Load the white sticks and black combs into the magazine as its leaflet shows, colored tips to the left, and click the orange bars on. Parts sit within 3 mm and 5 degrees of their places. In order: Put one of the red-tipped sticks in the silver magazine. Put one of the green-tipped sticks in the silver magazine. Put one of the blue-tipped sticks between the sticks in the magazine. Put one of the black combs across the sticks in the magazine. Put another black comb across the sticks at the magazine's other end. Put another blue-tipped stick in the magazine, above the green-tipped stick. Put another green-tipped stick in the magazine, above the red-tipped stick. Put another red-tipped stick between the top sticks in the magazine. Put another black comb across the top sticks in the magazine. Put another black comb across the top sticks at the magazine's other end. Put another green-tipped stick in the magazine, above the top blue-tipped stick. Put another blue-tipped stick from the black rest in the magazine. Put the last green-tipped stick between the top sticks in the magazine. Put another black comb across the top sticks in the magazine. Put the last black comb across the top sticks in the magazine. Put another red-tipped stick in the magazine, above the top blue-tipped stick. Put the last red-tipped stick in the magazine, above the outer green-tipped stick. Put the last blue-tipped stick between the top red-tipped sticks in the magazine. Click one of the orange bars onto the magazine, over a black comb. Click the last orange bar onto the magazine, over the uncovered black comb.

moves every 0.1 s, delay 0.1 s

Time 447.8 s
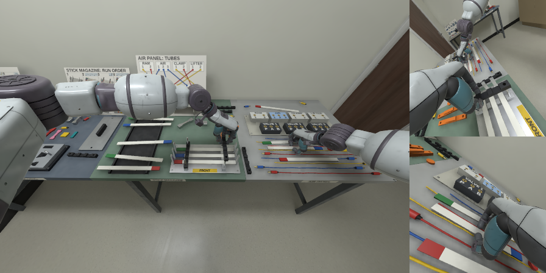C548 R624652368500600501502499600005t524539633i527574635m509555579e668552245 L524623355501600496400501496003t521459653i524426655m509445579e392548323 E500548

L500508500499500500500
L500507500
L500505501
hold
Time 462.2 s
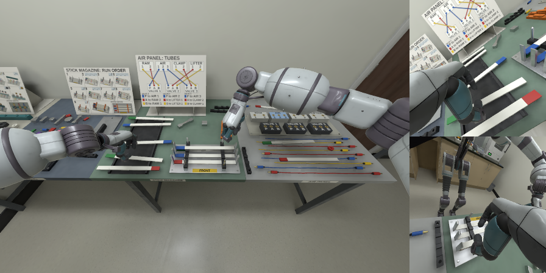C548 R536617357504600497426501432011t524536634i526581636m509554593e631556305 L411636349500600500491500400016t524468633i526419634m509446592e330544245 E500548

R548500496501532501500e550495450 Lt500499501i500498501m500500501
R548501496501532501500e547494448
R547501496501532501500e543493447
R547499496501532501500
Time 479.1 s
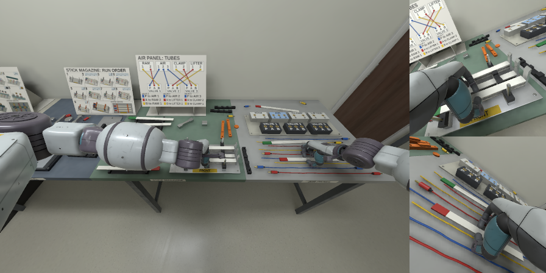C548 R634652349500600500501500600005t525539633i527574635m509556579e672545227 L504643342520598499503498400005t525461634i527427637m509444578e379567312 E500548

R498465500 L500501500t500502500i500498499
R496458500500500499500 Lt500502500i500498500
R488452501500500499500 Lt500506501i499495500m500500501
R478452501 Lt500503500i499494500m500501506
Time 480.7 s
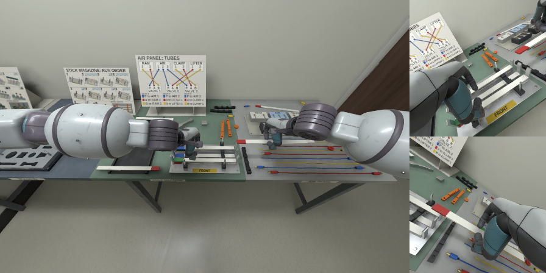C548 R568617350502600500503500600005t525539633i527574635m509556579e663555259 L487624341515599495479499402011t524464633i526419636m509446593e360549299 E500548

R439500501 L439494498501527502500e455476436
R444501501500501500500 L444495499501525502500e466480445
R449501501 L447495499501524502500
R451501500e463515543 L449495499501523501500
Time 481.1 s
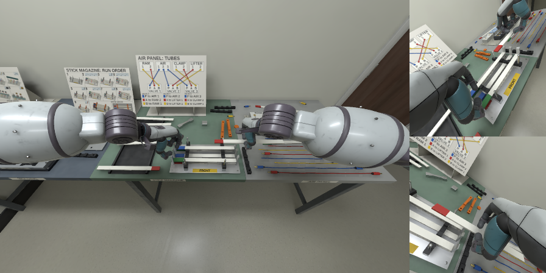C548 R544617351502600500504500600005t525539633i527574635m509556579e651563281 L463622340509599493444499417011t524464633i526419636m509446593e342539274 E500548

R452499500500500499500e462512541 L451494499501521501500
R452499501e459511540 L451495499501521501500
R451501501e456513538 L450496498501522501500
R450501501t501507498i501493497m500500499e454512536 L449496498502523501500
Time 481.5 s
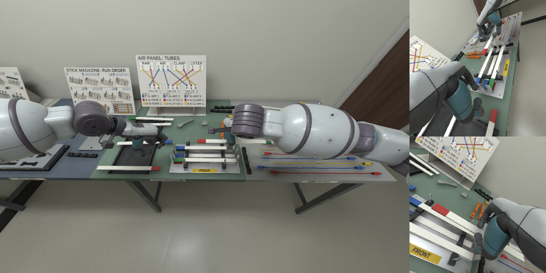C548 R522617351503600500505500600005t525539633i527574635m509556579e631570301 L441619340505600494419500441011t524464633i526419636m509446593e333537255 E500548

R451503500500501500500e454511533 L446496498502524502500
R453505500e455511529 L441495498502526502500
R461508500e462511521 L437495497502527502500
R473509500e473509513 L436494497502528501500
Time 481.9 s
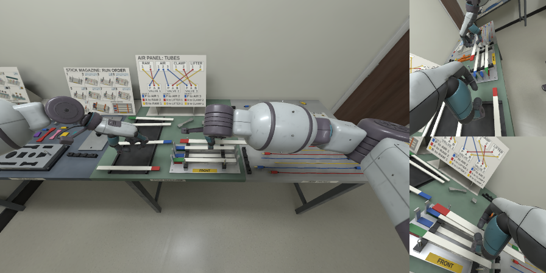C548 R505618351502600500506500600005t525539634i527574635m509556579e617573311 L422617339501600496406500467011t524464633i526419636m509446593e331537247 E500548

R486507501 L443495497502526501500
R495505500 L455497497501521501500
L471498498500513501500
L486499500499506501500
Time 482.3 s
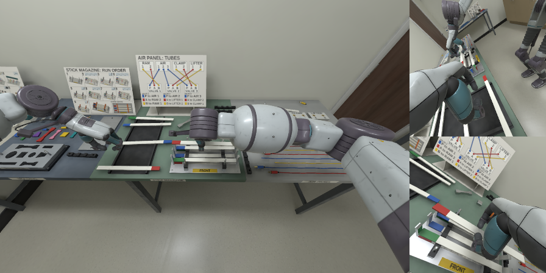C548 R497621351503600500506500600005t525539634i527574635m509556579e610576315 L400615338501600501400501501011t524464633i526419636m509446593e330538242 E500548

hold
L499501500
hold
hold
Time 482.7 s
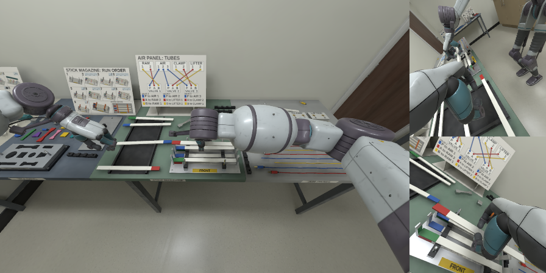C548 R497621351502600500506500600005t525539634i527574635m509556579e610576315 L396614338501600500400501506011t524464633i526419636m509446593e330538242 E500548

L500500500
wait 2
R501503500500499500500
R501505500500498501500
R501509500500497502500
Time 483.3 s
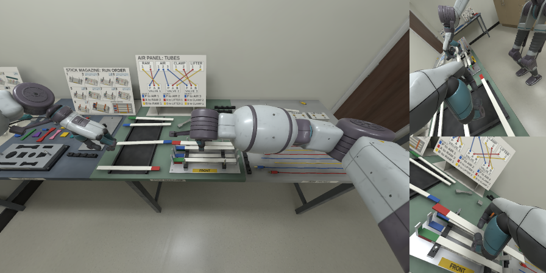C548 R497622351502600500505500600005t525539634i527574635m509556579e610576314 L396614338500600500400500506011t524464633i526419636m509446593e330538242 E500548

R501511500500497503500
R502514500500497503500
R502515500500497503500
R501517500500497502500
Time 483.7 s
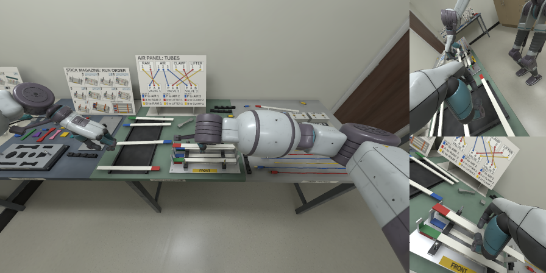C548 R498627351499600500500500600005t525539634i527574635m509556579e614579311 L396614338500600500400500506011t524464633i526419636m509446593e330538242 E500548

R500518500e505506494
R500521500e503507495
R500523500500500501500e502509495
R500524499e501511494
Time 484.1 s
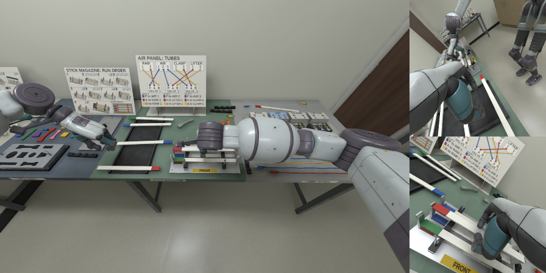C548 R498634351498600500498500600005t525539634i527574635m509556579e615581309 L396615338500600500400500506011t524464633i526419636m509446593e330538243 E500548

R500520500e501509495
R500514500
R501510499
R500504500
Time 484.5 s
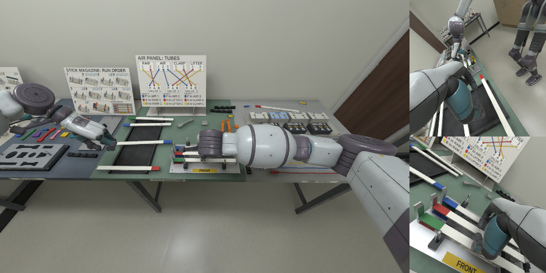C548 R498642351497600500498500600005t525539634i527574635m509556579e615585307 L396615338500600500400500506011t524464633i526419636m509446593e330538243 E500548

hold
hold
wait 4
Rt500503499i501496499
Rt500499500i500499500
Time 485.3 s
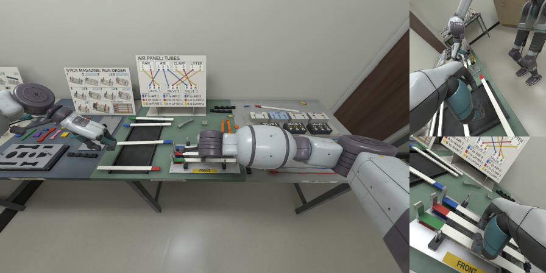C548 R498642351497600500498500600005t525539634i527574635m509556579e615586307 L396615338500600500400500506011t524464633i526419636m509446593e330538243 E500548

Ri500501500
Rt500499500
Rt500499500i500502500
Rt500498500i499503500
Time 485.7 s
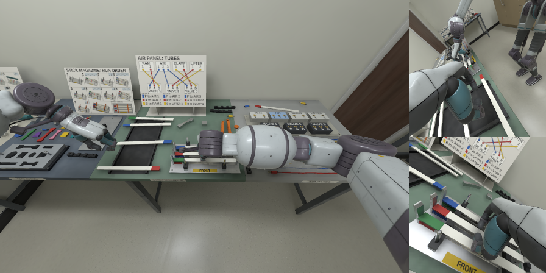C548 R498642351497600500498500600006t525539633i527574634m509556579e615586307 L396615338500600500400500506011t524464633i526419636m509446593e330538243 E500548

Rt500495500i499505500
Rt500494501i499506501
Rt500494501
Ri499504502
R500498500i499504502
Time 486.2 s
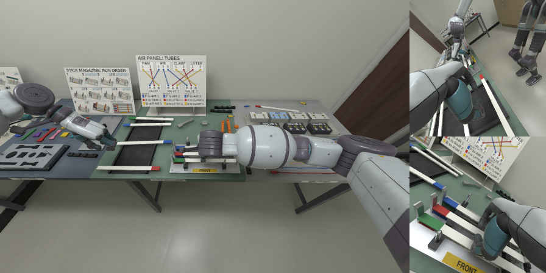C548 R498642351497600500498500600011t525535633i526578634m509556579e615586307 L396615338500600500400500506011t524464633i526419636m509446593e330538243 E500548

R500489500
R500478501
R500466502500499500500t500502500i500499499m500499505e501482508
R503464507500496500500t499504500i500498499m500498509e506477507
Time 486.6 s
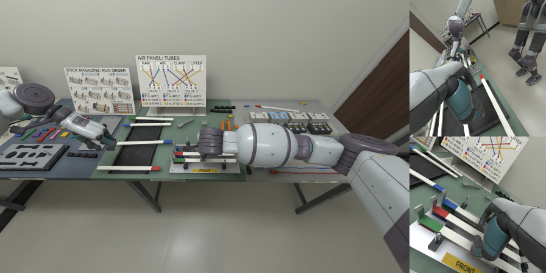C548 R498638351497600500498500600016t525532634i526582636m509556579e615584308 L396615338500600500400500506011t524464633i526419636m509446593e330538242 E500548

R507468517500491500500m500498509
R512479531500484499500i500499500m500500508
R517488545500477500500m500501505
R521495554500472500500m500501504e524475490
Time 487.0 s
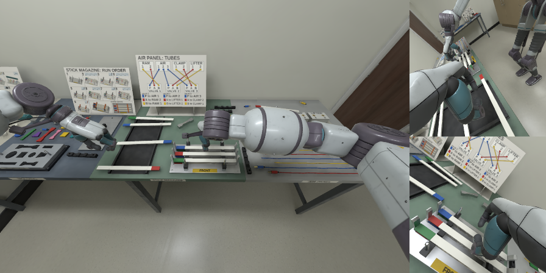C548 R500625357498600500486500599011t524536634i526580635m509553589e620575309 L396614338500600500400500506011t524464633i526419636m509446593e330538242 E500548

R523497559500470501500e520475492
R522495559500470501500e513477497
R521496556500471501500e506479502
R521495554501473501500e499479507
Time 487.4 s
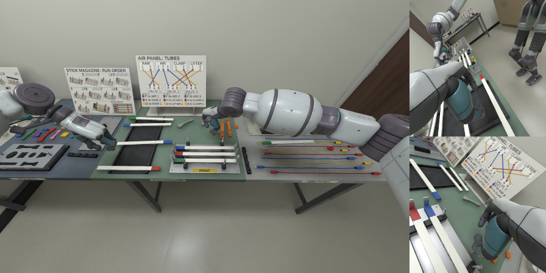C548 R508623379500600499449501586011t524536634i526580635m509554593e626566307 L396615338500600500400500506011t524464633i526419636m509446593e329538243 E500548

R520494553501474502500e492485510
R520495551500474501500
R519496550500474501500
R519496550501475501500
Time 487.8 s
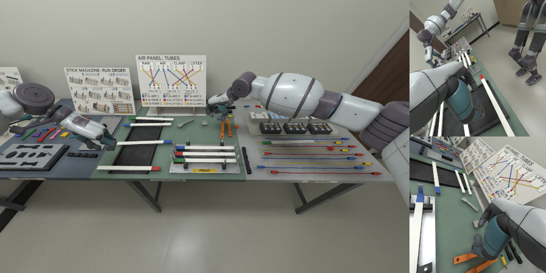C548 R516621400500600499421501561011t524536634i526580635m509554593e623559311 L396614338500600500400500506011t524464633i526419636m509446593e330538243 E500548

R518497549501475500500
R517496548501475500500
R516496545501476499500e446497528
R514497538501480499500e447492526
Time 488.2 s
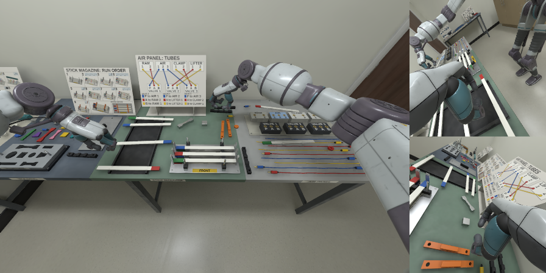C548 R524619419499600499405500530011t524536634i526580635m509554593e608562320 L396614338500600500400500506011t524464633i526419636m509446593e329538242 E500548

R511497530501485499500e451490522
R506498517501491499500
hold
hold
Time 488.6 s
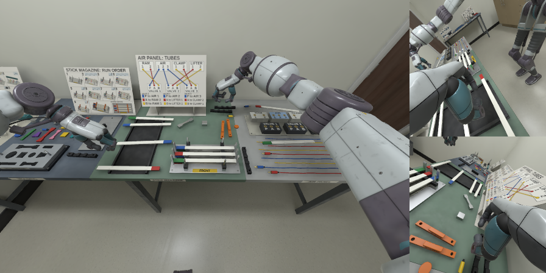C548 R528618431498600499400498508011t524536634i526580635m509554593e590560328 L396615338500600500400500506011t524464633i526419636m509446593e330538242 E500548

hold
hold
B505500500
B517500499
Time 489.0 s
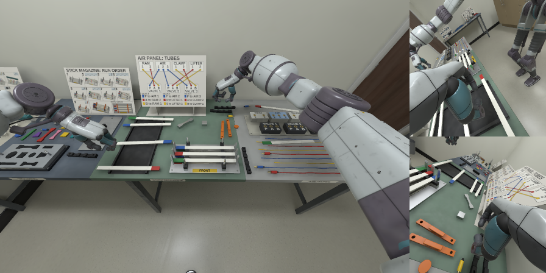C548 R528618432500600500400500508011t524536634i526580635m509554593e589560328 L396614338500600500400500506011t524464633i526419636m509446593e329538243 E500548

B533500497
B543500496
B544500496
B533500497
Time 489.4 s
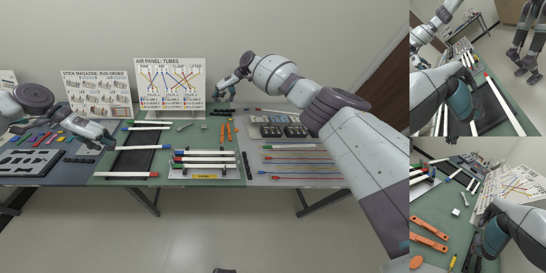C547 R528617432500600501400500508011t524536634i526580635m509554593e590560330 L396614338500600501400500506011t524464633i526419636m509446593e330538244 E500548

B516500499
hold
hold
hold
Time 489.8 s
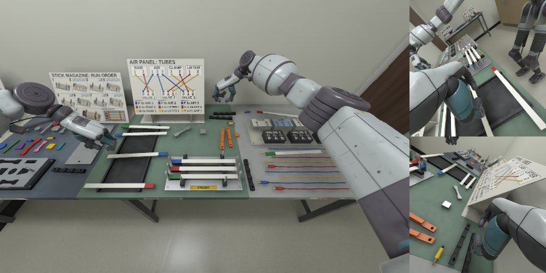C548 R528619431500600499400500508011t524536634i526580635m509554593e589559327 L396615337500600499400500506011t524464633i526419636m509446593e330538241 E500548

hold
hold
hold
R500498499
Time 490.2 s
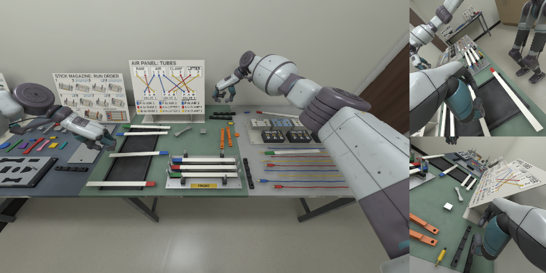C548 R528619431500600500400500508011t524536634i526580635m509554593e590560328 L396615338500600500400500506011t524464633i526419636m509446593e330538242 E500548

hold
hold
R500502501 L498501501i500501499
R500510503 L489503501t500497500i500503499
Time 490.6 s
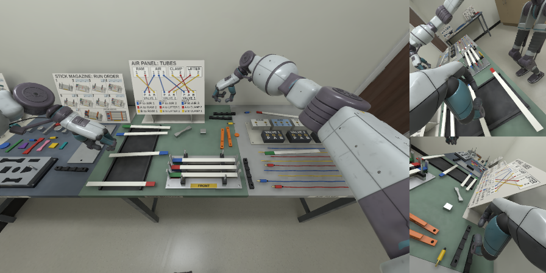C548 R528618432500600500400500508011t524536634i526580635m509554593e590560329 L396614338500600500400500506011t524464633i526419636m509446593e330538243 E500548

R499519503t500502499i500498500m500500499 L477504500t500499499i500502499
R497529503t500501499i500499500m500500501 L462507498t499500500i500501500
R496534503m500500501 L451509498t500501500
R497532504t500503499i500497499m500500499 L443512499t500498499i500502499m500500499
